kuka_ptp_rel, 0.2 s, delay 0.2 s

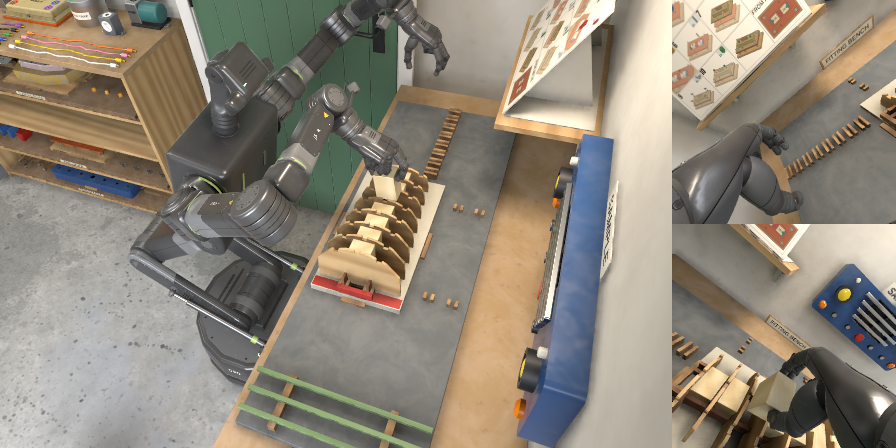R joints 134 16 -86 106 79 -94 90, 469 27 198, 13 1 -99, 99 -1 13, 47, tips 15 15 124, 23 77 125, 6 78 125, -10 43 56, -22 42 51. L joints 141 74 -86 102 91 -98 27, 452 401 242, -2 3 -100, -100 0 2, 62, tips 15 -8 124, 24 -85 126, 7 -85 126, -10 -40 66, -21 -39 59. Torso joints 159. Base. Camera 755 -819 1071, -30 58 -76, 92 37 -8

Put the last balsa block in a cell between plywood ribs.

R: PTP_REL {A1 -1.60, A2 -0.31, A3 -1.12, A4 1.61, A5 -1.84, A6 0.57, A7 2.01}
R: GRIP(32.3)
L: GRIP(62.3)
